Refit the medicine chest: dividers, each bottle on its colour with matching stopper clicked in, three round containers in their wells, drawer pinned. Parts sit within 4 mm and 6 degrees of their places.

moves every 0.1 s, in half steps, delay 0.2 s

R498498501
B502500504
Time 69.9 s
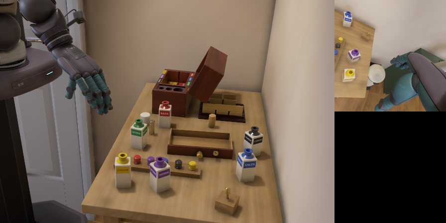C527 R457593447500600500587500450096t515488623i521606624m504606625r487607622l472604602e390492518

B506499515
B513499529
B519498543
R502502499 B524498555
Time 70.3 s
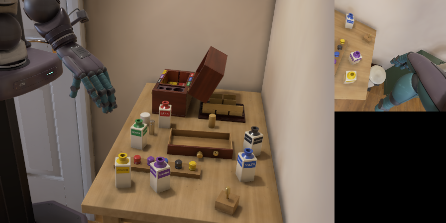C527 R462592450500600500589500454096t515488623i521606624m504606625r487607622l472604602e393492518

B528498563
B530498569
B531498571
B531498571
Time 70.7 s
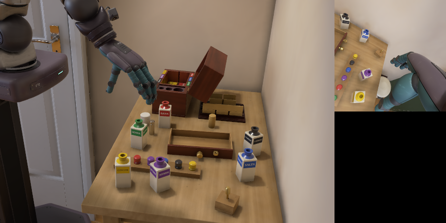C527 R488593464500600500596500471096t515488623i521606624m504606625r487607622l472604602e407492518

B529498567
B526498560
B522499551
B517499539
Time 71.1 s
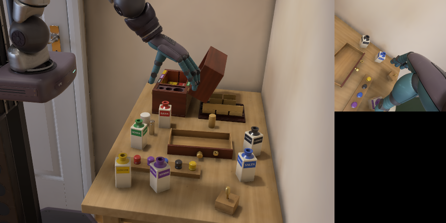C527 R512593485500600500600500491096t515488623i521606624m504606625r487607622l472604602e421492522

B511499525
B504499511
hold
hold
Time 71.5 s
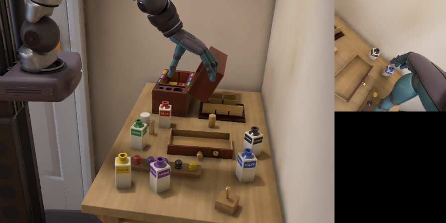C527 R521593495500600500600500500096t515488623i521606624m504606625r487607622l472604602e427492524

hold
hold
hold
R497498499
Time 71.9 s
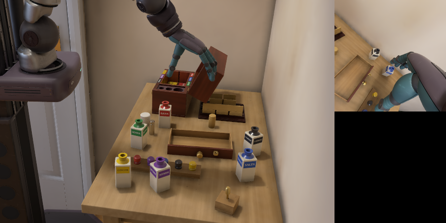C527 R520593495500600500600500500096t515488623i521606624m504606625r487607622l472604602e427492524

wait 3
Ri501500500r500494501l500499500
Ri502500500m501500500r500467498l502482507
Rm502500500r502438474l505451500
Ri502500500m502500500r502445453l507438474
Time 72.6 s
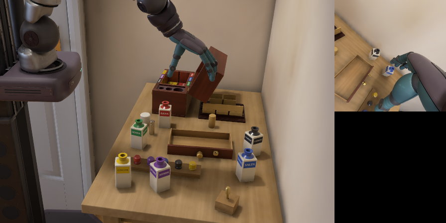C527 R520593495500600500600500500096t515488623i522605624m504606625r487596623l472600604e427492524

Rr503469452l505456455
Rl503484459
Rl500499479
hold
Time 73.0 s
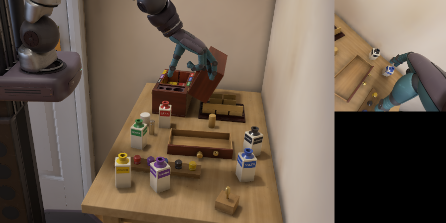C527 R520592495500600500600500500096t515488623i524605624m506606625r490540572l478538567e427492524

R499492506t500510501i500486501m500489500r500501496l501500498
R500476519500502500500t500512501i500485501m500488500
R505466544t500513501i500487500m500488500
R508466580500504500500t500512500i500489500m500488500
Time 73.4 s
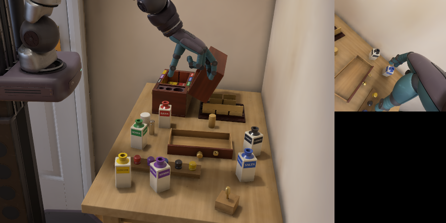C527 R521591496500600500600500500084t515496624i524593626m506598625r490540567l479539560e426492524

R511476607500506500500t500513500i500488500m500488500
R513486622500508500500t500512500i500488500m500488500
R513494625500508500500t500511500i500488500m500488500
R512500627500508500500t500511500i500495500m500488500
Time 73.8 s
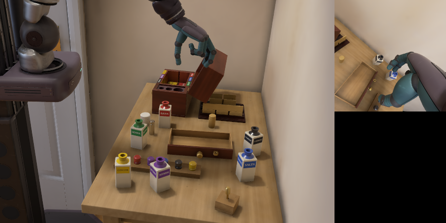C527 R523587512500600500600500496055t515511624i524579626m506583625r490540567l479539560e421491529

R506502629502508499500i500495500m500495500
R499504629502508499500t500502500m500496500
R491506627500508500500i500499500m500499500
R482506625499508498500t500505499i499496499m500495499r500500498l500500499
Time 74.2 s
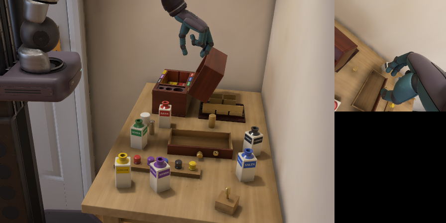C527 R524587535500600500600500492037t515521624i524572626m506574625r490540567l479539560e420491535

R475508625499508498500t500503500i500499500m500499500r500500499
R468508625502508499500t500507499i500497499m500497499r500500499
R461508622502506499500t500499500i500502500m500501500
R457510619502506499500e482508547
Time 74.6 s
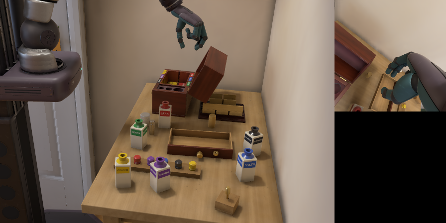C527 R521589557500600499599500488031t515524624i524570625m506570625r490540566l479539559e419491543

R451512617500506500500e481508548
R448512616e481510548
R444514614500504500500
R443516612502504499500
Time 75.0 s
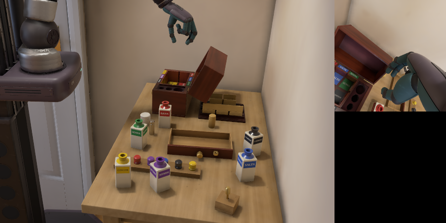C527 R514591578500600500599500484034t515522624i523571625m506571625r490540566l479539559e416493551

R444524609502506499500
R448532604
R455540590501504502500
R468544561
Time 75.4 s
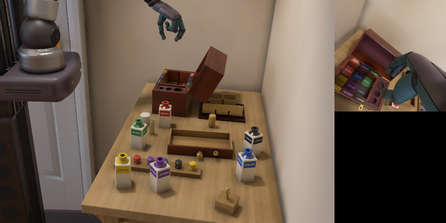C527 R504595598501600500598499481034t515522624i523571625m506571625r490540566l479539559e413496560

R479536534
R491522513
hold
hold
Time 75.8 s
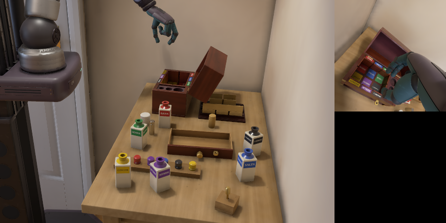C527 R500602606500600500598500480034t515522624i523571625m506571625r490540566l479539559e413499567

hold
hold
hold
R498498497
R497496495
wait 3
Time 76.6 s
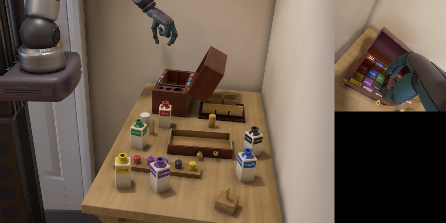C527 R500602606500600500598500480034t515522624i523571625m506571625r490540566l479539559e413499567

hold
R499506498e498508504
R498522497e498524504
R498540497e499540506
R498556497e500552507
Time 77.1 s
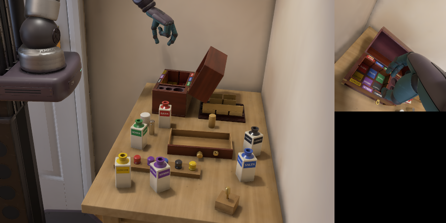C527 R500602606500600500598500480034t515522624i523571625m506571625r490540566l479539559e413500568

R499560498e503556508
R499558498e502556506
R499552498e501554502
R499550498e501554502
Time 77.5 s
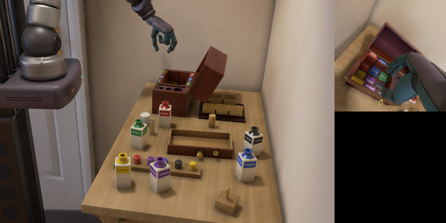C527 R500612606500600500598500480034t515522624i523571625m506571625r490540566l479539559e413509569

R497550499e500552500
R497546499e499550498
R499534498e497544492
Re498528494
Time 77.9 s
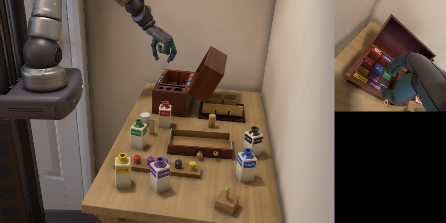C527 R500621606500600500598500480034t515522624i523571625m506571625r490540566l479539559e413518568

hold
hold
hold
R498512497
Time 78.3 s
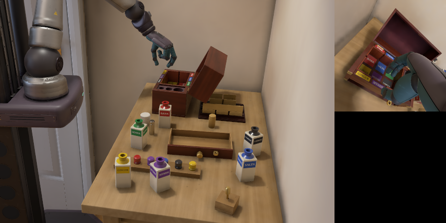C527 R500624606500600500598500480034t515522624i523571625m506571625r490540566l479539559e412522567

R498526497499500498500
R498546497
R499556498
R499542498500502500500
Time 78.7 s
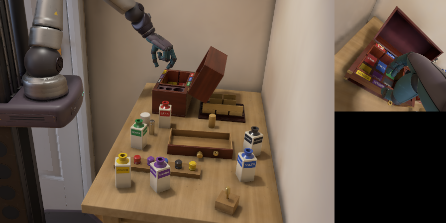C527 R500630606500600500598500480034t515522624i523571625m506571625r490540566l479539559e413523570

R499522498
hold
hold
hold
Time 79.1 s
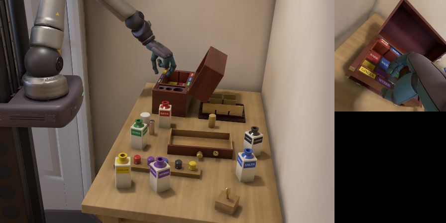C527 R500634606500600500598500480034t515522624i523571625m506571625r490540566l479539559e414526574

R499514498t500504500i500496500m500496500
R498530497
R498540497m500496500
R498538497t500503500i500496500m500496500
R499526498t500503500m500496500
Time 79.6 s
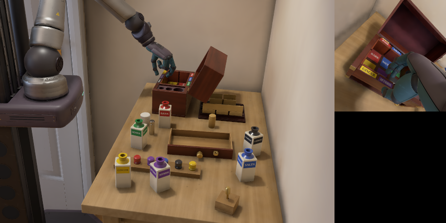C527 R500637606500600499598500480027t515526624i523568625m506568625r490540566l479539559e414527577

Ri500496500m500496500
Rt500503500i500496500m500496500
Rt500503500i500496500m500496500
Rt500503500i500496500m501500500
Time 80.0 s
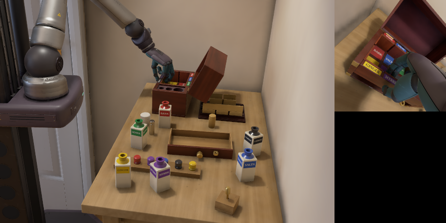C527 R500642606500600500598500480020t515528624i523564625m506563625r490540566l479539559e415529579

Rt500503500i500498500m500501500
Rt500499500i501500500m500499500
Rt501512496i499494498m499493497r500500499l500501499
Rt502525490i498487495m499486494r500500497l501501498
Rt504534485i497483493m499483492l501500497
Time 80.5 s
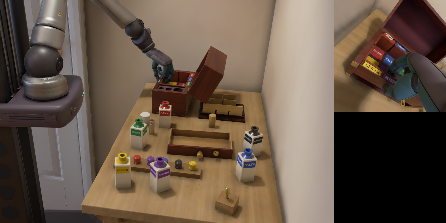C527 R500642606500600500598500480016t515530624i524562625m506562625r490540566l479539559e415529579

Rt504532485r500500497l501500497
R497498499t504532485r500500497
R490498504l500500498
R480498510m500484492r500500497l500500498
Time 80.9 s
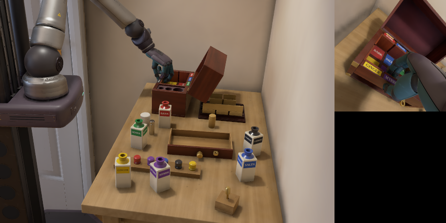C527 R500642606500600500598500480012t515533623i524560625m505560625r490540562l479539555e415529580

R470498517
R463498521t504530486i497482493m500482491r500501497l500501498
R458498524
R456498528t503527487i497479492m498479490r500501498l500501498
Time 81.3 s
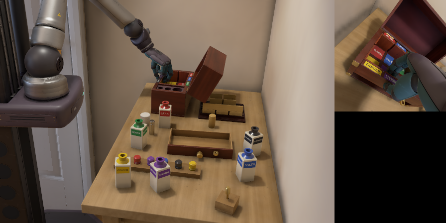C527 R498642607501600499598499479012t515536623i524563625m507563625r490540559l479540553e412529580

R456498528
R458498527
R459498526t503528487i495480492r500501499l500501499
R458498527
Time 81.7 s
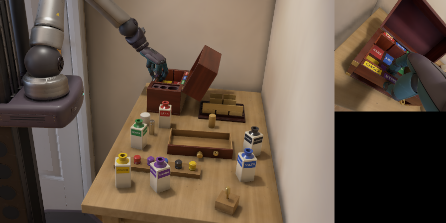C527 R492642610501600499598499479012t516536623i525562625m511562625r490541557l478541551e408529580

R458498527
R458498527t504528487r500502499
R459498526
R463498524
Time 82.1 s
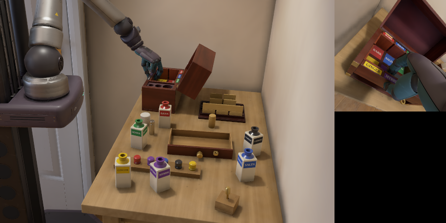C527 R487642614501600499598499479012t515536623i523562625m510563625r490542556l478542551e405529581

R473498517
Rt506528487m495478489
R492498505
R500498500
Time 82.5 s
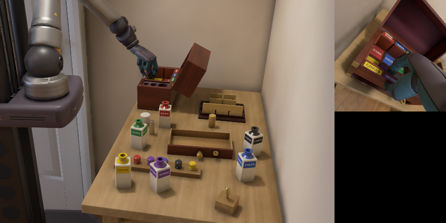C527 R483642616501600499598499479012t514536623i523562625m507563626r490543556l478542551e403530581

R502498496m505481491
Rt508530486i499483493m506483492
hold
hold
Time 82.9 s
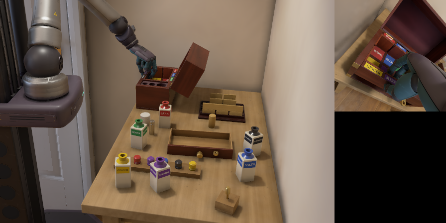C527 R483642617500600500598500480012t514533623i522560625m502561625r490543556l478542551e404529580

hold
Rt502517494i499492497m500491496
Rt499500500i499500500m499500500
Rt500498500i500502500m500502500
Rt500496500i499504500m500504500
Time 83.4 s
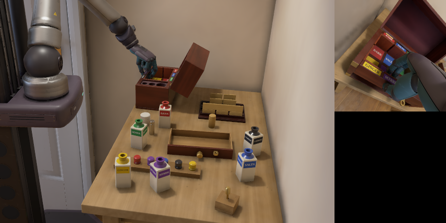C527 R483642617500600500598500480013t516532624i524561625m504561625r490543556l478542551e404529580

Rt500495500i500506500m501506500r500499502l500499501
Rt499495500m501505500r500496504l501498505
Rt499497500r500499505l500499504
Rm501501500r500499503l501498504
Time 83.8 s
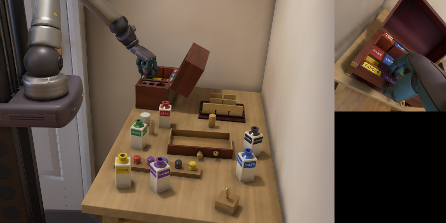C527 R483642616500600500598500480023t516528624i523566625m505566625r490543557l478541551e404529580

Rm501500500r499501504l501499504
Rl501499504
Rr500501503
Rr500500502
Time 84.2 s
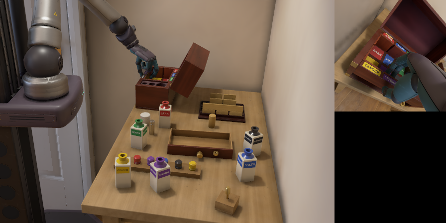C527 R483642616500600500598500480027t515526624i524567625m506567625r490541562l479539557e404529580

Rl500500501
Rr500499501
R499496498t500499500i500502500m500502500r500499501
R499476498
R499454498r500499501
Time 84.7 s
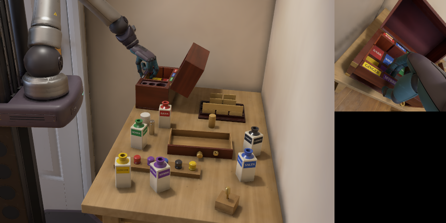C527 R483642616500600500598500480027t515526624i524568625m506568625r490541565l479539559e404529580

R499432498
R501422497500498500500
R506408498500494500500
R514396496500488500500
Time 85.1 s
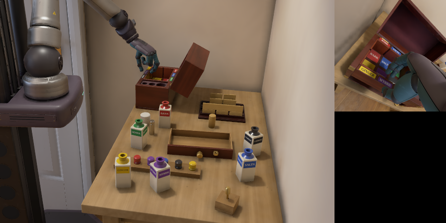C527 R483632616500600500598500480029t515525624i524569625m506569625r490540566l479539559e404525574

R527386495501480502500
R538384493501470502500
R548398491501462502500
R554416492501458502500
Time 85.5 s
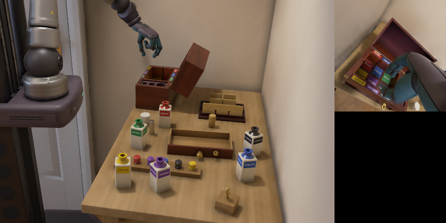C527 R487613616500600500600500491029t515525624i524569625m506569625r490540566l479539559e406518560

R557440492500456504500
R558454491500456504500
R561466487502456503500
R561474485503454501500
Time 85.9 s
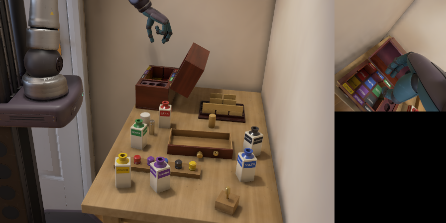C527 R497601615497600500599503516029t515525624i524569625m506569625r490540566l479539559e411516552

R566482481503454501500
R570488479503454501500
R573496477504454502500
R577500475504454502500
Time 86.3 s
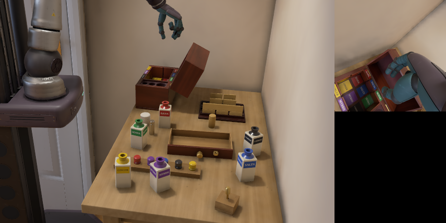C527 R509598612496600500591504542029t515525624i524569625m506569625r490540566l479539559e419516550

R579506471504454502500
R583510466503454501500
R586518464504454502500
R587522461504456502500
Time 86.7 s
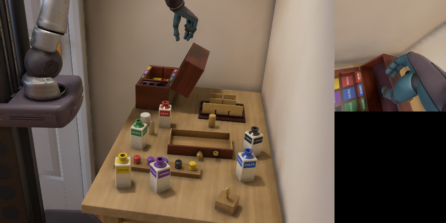C527 R522599608494600500576504565029t515525624i524569625m506569625r490540566l479539559e432519548

R590528459506456501500
R592532458506456501500
R594542457506454501500
R593552455506454501500
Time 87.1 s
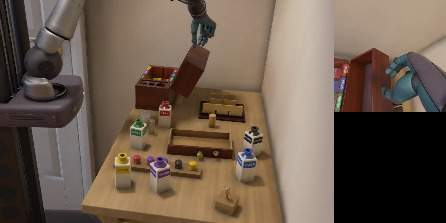C527 R540604601492600501553504585029t515525624i524569625m506569625r490540566l479539559e451527545

R590566455506456501500
R585578458506458501500
R572594464504464502500
R556608469504470502500
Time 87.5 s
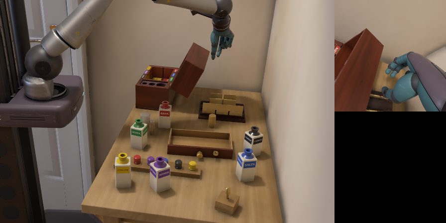C527 R555614594491600501531502595029t515525624i524569625m506569625r490540566l479539559e471544541

R537616476503478501500
R523614483502484499500
R508600490502490499500e529566505
R500580496
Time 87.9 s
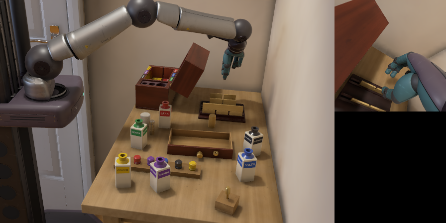C527 R563634590490599501516500599029t515525624i524569625m506569625r490540566l479539559e484563540

R496548498
hold
hold
hold
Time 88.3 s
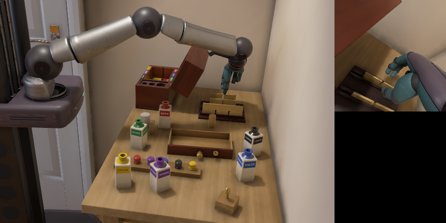C527 R563644590490599501513500599029t515525624i524569625m506569625r490540566l479539559e486568541

hold
R497514499t500504500i500495500m500495500
R494530499
R493542500i500495500m500495500
R493538500t500503501i500495500m500495500
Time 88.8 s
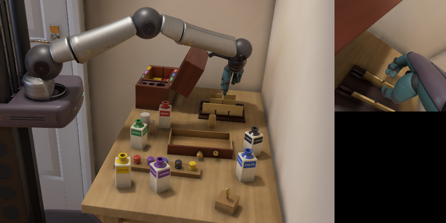C527 R563648590490599501514500599022t515528624i524565625m506565625r490540566l479539559e486569541

R494524499i500495500m500495500
Rt500503500i500495500m500495500
R496502498t500506500i500495500m500495500
Ri500495500m500495500
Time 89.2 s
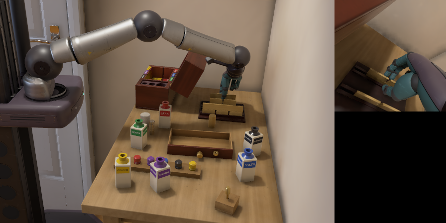C527 R562652590490599501514500599015t515530625i524560625m506560625r490540566l479539559e487571540

Rt500505500i500495500m500495500
R499498498t500505500i500495500m500494500
Rt500505500i500495500m500495500
Rm500499500
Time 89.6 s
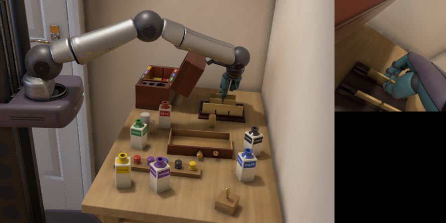C527 R562652590490599501514500599003t515536625i524554626m506554626r490540566l479539559e487571540

Rt500507498i499497499m500497498r500500499
R498498497t501513495i498495497m499494496r500500497l501500498
R498488497t502518492i498492496m499491495
R496476498t502517493r500500497l501501497
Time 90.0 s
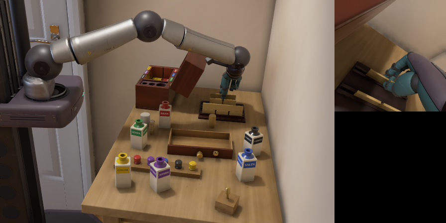C527 R562652590490599501514500599000t515538625i524553626m506553626r490540565l479539559e487571540

R497468499t502517494i498491497m499491496r500500497
R497468499r500500497l501500497
R499478498r500500497l500500498
hold
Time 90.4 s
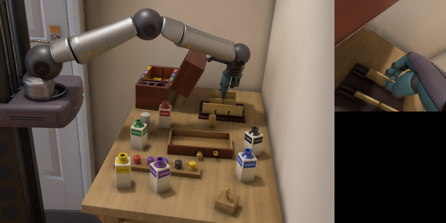C527 R562648590490599501514500599000t515539624i524552626m505552625r490540561l479540556e486569540

Rt502518493r500501497l500500498
hold
Rr500501498l500501498
hold
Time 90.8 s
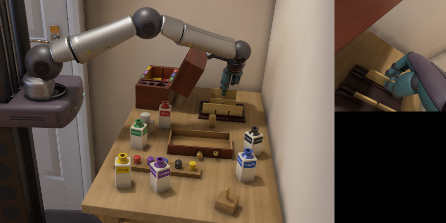C527 R562647590490599501514500599000t515539624i524552626m505552626r490540558l479539553e486569540

R496484498
R496460498r500501499l500501499
R496430498
R497408499
R494392499t501517493i498491496r499501499l500501499
